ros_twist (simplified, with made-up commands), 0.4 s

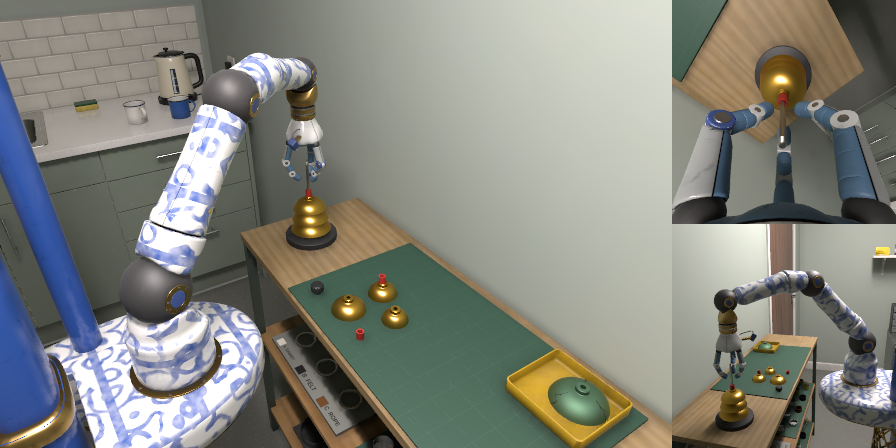R 527 287 191, 0 0 -100, -20 98 0, 29, tips 0 -22 147, 19 11 146, -20 11 147. Base. Camera -52 -680 706, 49 71 -51, 81 -58 -3

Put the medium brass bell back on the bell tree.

twist: {linear: {x: -0.027, y: -0.084, z: 0.143}, angular: {x: 0.00, y: -0.01, z: -0.13}}
gripper: {position: 0.029}
thumb: {thumb_x: 0.000, thumb_y: 0.000, thumb_z: 0.000}
index: {index_x: 0.000, index_y: 0.000, index_z: 0.000}
middle: {middle_x: 0.000, middle_y: 0.000, middle_z: 0.000}
cmd_vel: {linear: {x: 0.000, y: 0.000}, angular: {z: 0.000}}
